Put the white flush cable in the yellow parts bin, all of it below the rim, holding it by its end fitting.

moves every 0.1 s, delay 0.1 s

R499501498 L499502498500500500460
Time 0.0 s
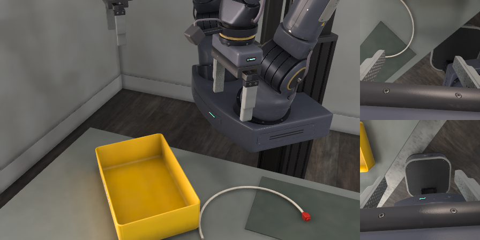C532 R462581480500600500466500594110e501524544 L527592416500600500466500594110e587519459

L503504496500496500460
L509508492500491500460
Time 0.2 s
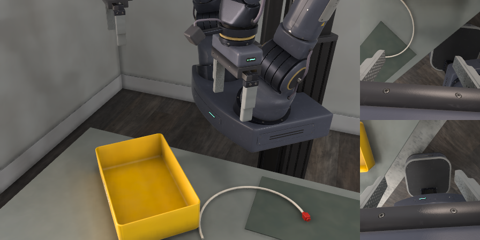C532 R462581480500600500466500594110e501524545 L528593416500600500464500593110e587519459

L517513487500485500500
L523518483500478500500
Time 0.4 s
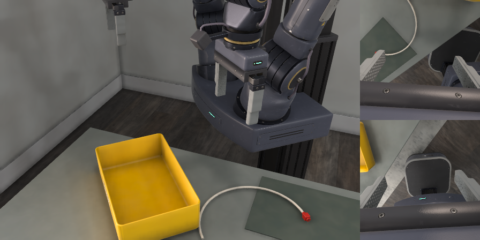C532 R462581480500600500466500594110e501524545 L531595413500600500454500589096e588519460

L526520480500475500460
L527521480501474500460
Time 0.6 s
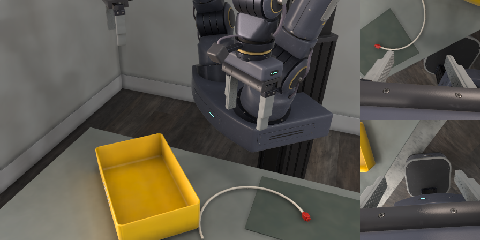C532 R462581480500600500466500594110e501524545 L537599409500600500438500579068e587519461

L528521479500473500473
L528521479500473499500
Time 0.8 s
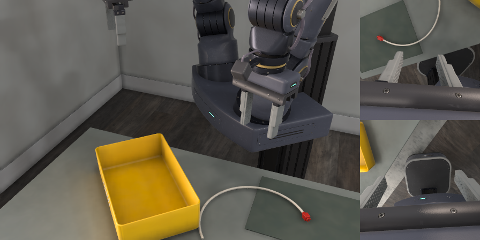C532 R462581480500600500466500594110e501524545 L543603405500600500424500565040e586518461

L528522479500473499500
L526523480500474500500
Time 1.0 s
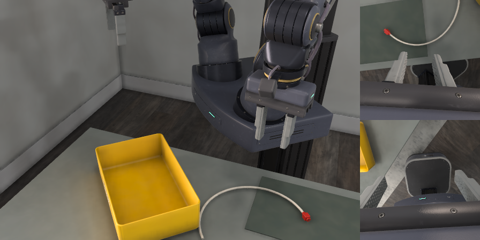C532 R462581480500600500466500594110e501524545 L549608401500600500413500548041e584518459

L526525481500473500500
L525527482500473500500
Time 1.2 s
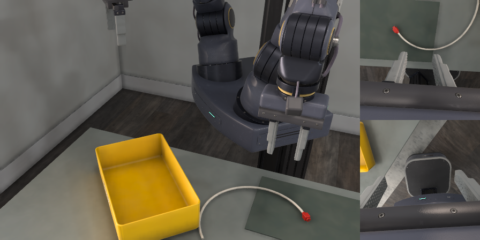C532 R462581480500600500466500594110e501524545 L555613397500600500404500529041e581518457

L522529483500474500500
L520532485500474499500
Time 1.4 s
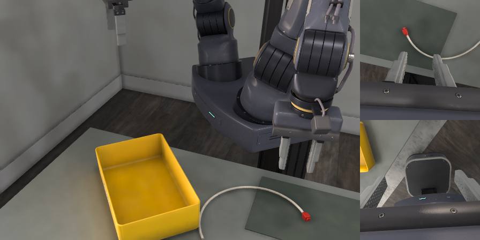C532 R462581480500600500466500594110e501524545 L560619394500600501401500510041e578518453

L516534487500474499500
L512536490500475500500
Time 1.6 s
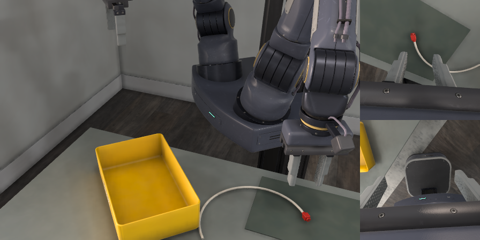C532 R462581480500600500466500594110e501524545 L563626391500600501400500491041e575520448

L508534493499481500500
L504529496
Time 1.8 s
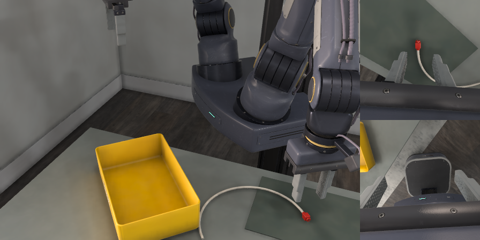C532 R462581480500600500466500594110e501524545 L566633390500600501403500475041e572521443

L502520497
L500510498
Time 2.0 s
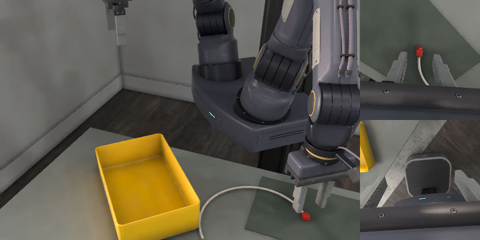C532 R462581480500600500466500594110e501524545 L566637390500600500403500474041e570523440

L500503499500500500500
hold
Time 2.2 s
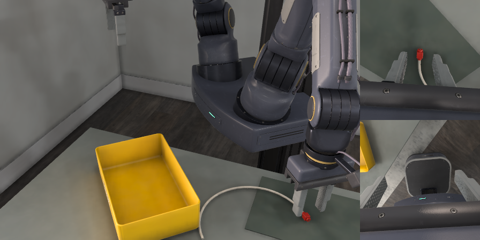C532 R462581480500600500466500594110e501524545 L566638390500600500403500474041e570523439

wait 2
L499502498
L498503497
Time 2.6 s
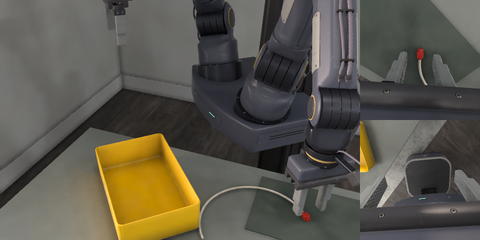C532 R462581480500600500466500594110e501524545 L566638390500600500403500474041e570523439

L498503496
hold
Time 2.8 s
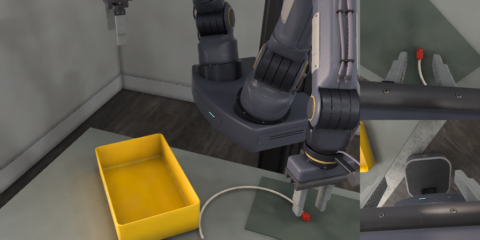C532 R462581480500600500466500594110e501524545 L566638389500600500403500474041e570523439

hold
hold
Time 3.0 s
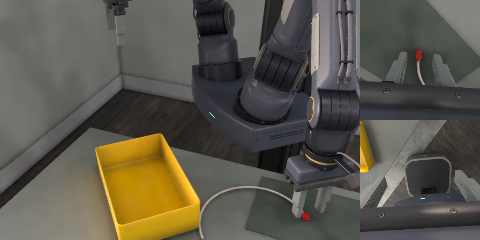C532 R462581480500600500466500594110e501524545 L566638389500600500403500474041e570523439

L500503500
L500505500
L500506500501499500500
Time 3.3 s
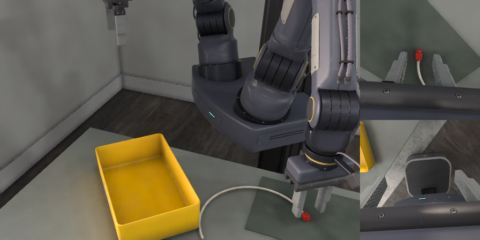C532 R462581480500600500466500594110e501524545 L566639389500600500403500474041e570523439

L500507500
L500507500500499500500
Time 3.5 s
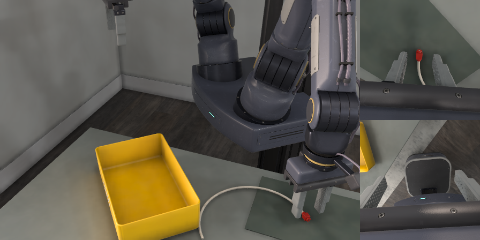C532 R462581480500600500466500594110e501524545 L566639390500600501404500473041e569523438

L500507500
L500507499
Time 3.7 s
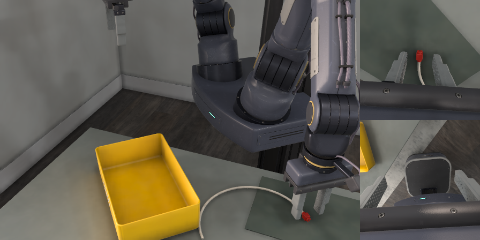C532 R462581480500600500466500594110e501524545 L566641390500600500404500473041e569524437

L500508499
L500508499
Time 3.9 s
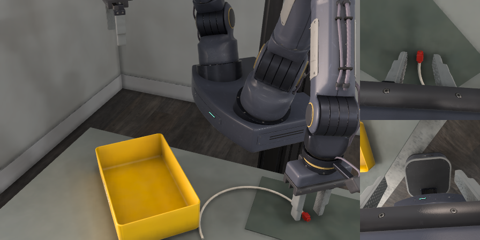C532 R462581480500600500466500594110e501524545 L566642390500600500404500473041e569524436

L499507499
L499507499
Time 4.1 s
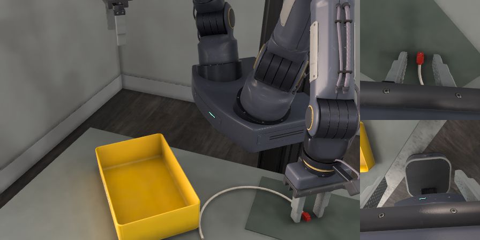C532 R462581480500600500466500594110e501524545 L566643390500600500404500473041e568525435

L500507498
L499502499
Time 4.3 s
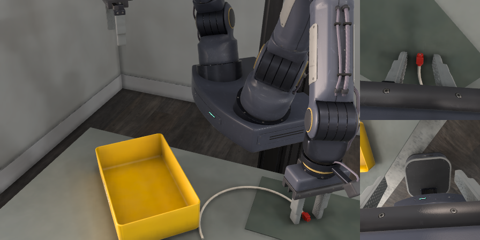C532 R462581481500600500466500594110e501524545 L566644390500600500404500473041e568525435

L500502498
hold
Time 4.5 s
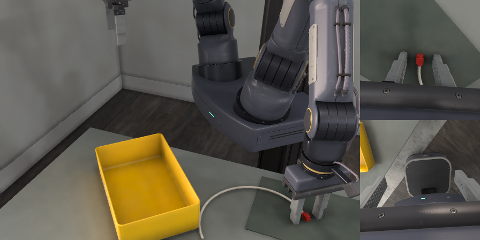C532 R462581481500600500466500594110e501524545 L566644390500600500404500473041e568525435

L500502498
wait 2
L500502499500500500460
L500502498
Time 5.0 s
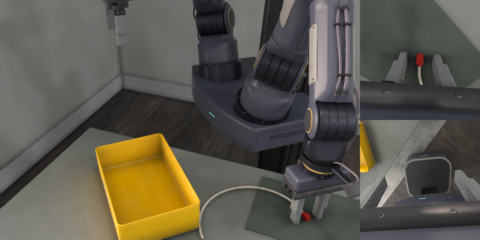C532 R462581480500600500466500594110e501524545 L566644390500600500404500473040e568525435

hold
hold
hold
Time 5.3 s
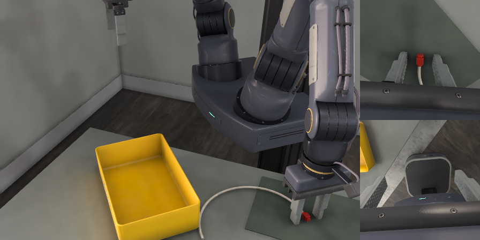C532 R462581480500600500466500594110e501524545 L566644390500600500404500473034e568525435

hold
hold
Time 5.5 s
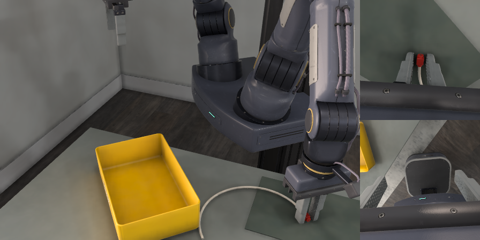C532 R462581480500600500466500594110e501524545 L566644390500600500404500473012e568525435

hold
hold
L499496499
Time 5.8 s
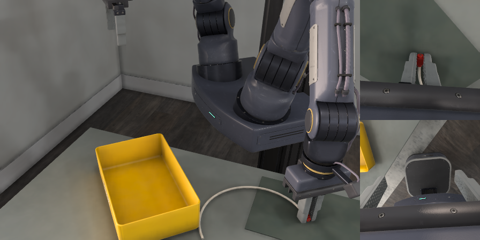C532 R462581480500600500466500594110e501524545 L566644390500600500404500473010e568525435

L499486499
L500473499
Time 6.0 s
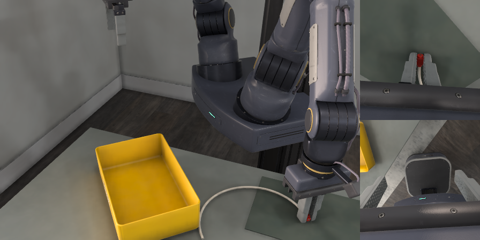C532 R462581480500600500466500594110e501524545 L566642390500600500404500473010e569524437

L500462499
L500454498
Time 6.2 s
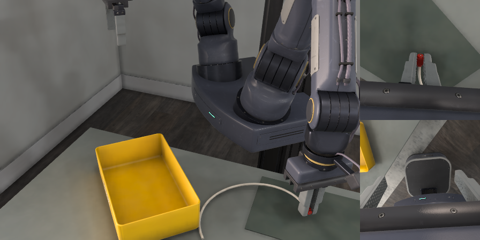C532 R462581480500600500466500594110e501524545 L566635390500600500404500473010e572521443

L500450498
L500449498
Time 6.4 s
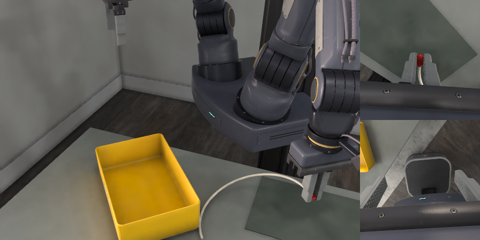C532 R462581480500600500466500594110e501524545 L566624390500600500404500473010e576519450

L499448498
L496450498501504500500
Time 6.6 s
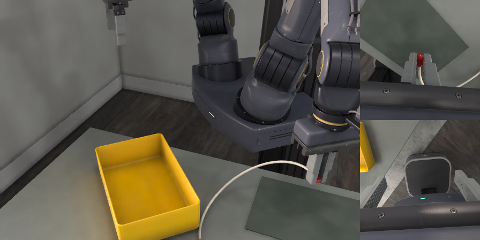C532 R462581480500600500466500594110e501524545 L566613390500600500404500473010e580518456

L490455497501509500500
L476468495501515500500
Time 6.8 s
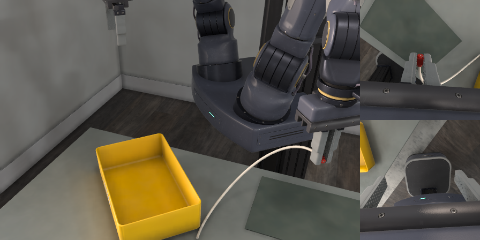C532 R462581480500600500466500594110e501524545 L565602390500600500403500476010e582518459

L459486493501521500500
L448499492500524500500
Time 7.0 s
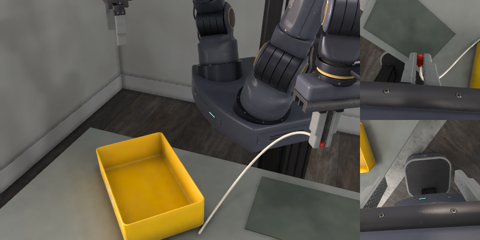C532 R462581480500600500466500594110e501524545 L559595389500600500401500489010e581518456

L446503492500524500500
L445502493500524500500
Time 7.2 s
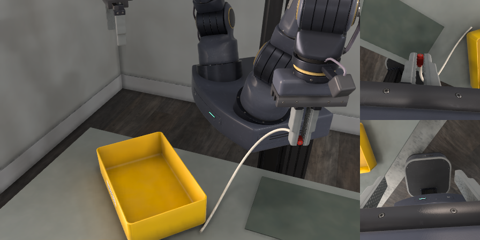C532 R462581480500600500466500594110e501524545 L551595388500600500400500502010e579518454

L447502493500523500500
L446502492500523501500
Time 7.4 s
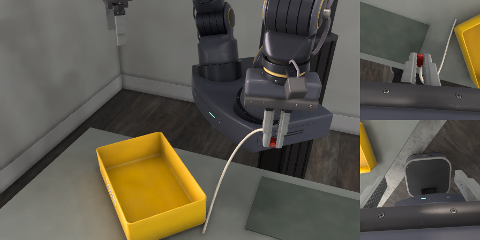C532 R462581480500600500466500594110e501524545 L536596387501600500403501524010e573520447

L446502492500524501500
L447502492500524501500
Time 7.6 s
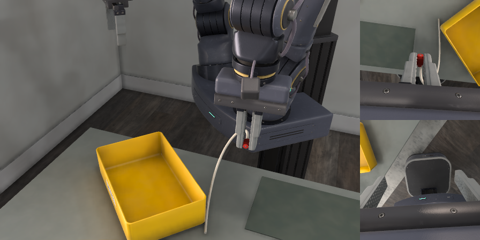C532 R462581480500600500466500594110e501524545 L525596385500600500409500541010e568522441

L447502492500523500500
L445502493500524500500
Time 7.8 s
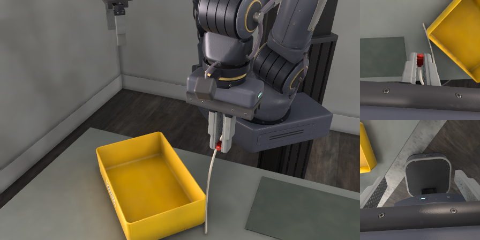C532 R462581480500600500466500594110e501524545 L513596384500600500418500557010e561524437

L447502493500523501500
L447501492500523501500
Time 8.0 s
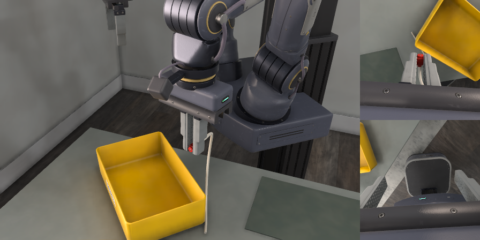C532 R462581480500600500466500594110e501524545 L502596383501600500429500570010e554527432

L448502492500522500500
L457502493500519500500
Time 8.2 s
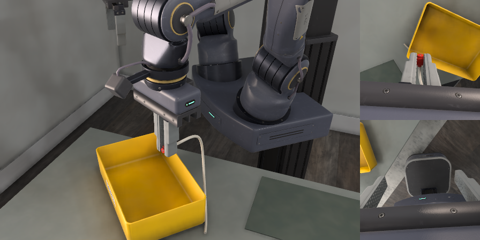C532 R462581480500600500466500594110e501524545 L491595381500600500442500581010e546532428

L468502495500514501500
L481502496500508501500
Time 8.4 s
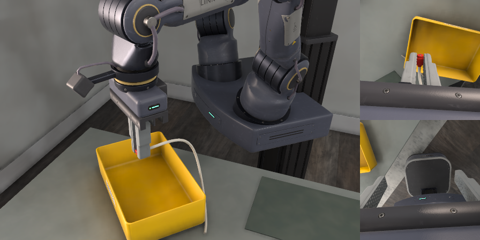C532 R462581480500600500466500594110e501524545 L482596380500600500453500588010e541535426

L492502498
hold
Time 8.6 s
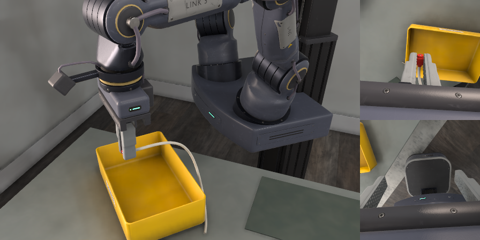C532 R462581480500600500466500594110e501524545 L479596380500600500457500590010e539536426

hold
L500502498
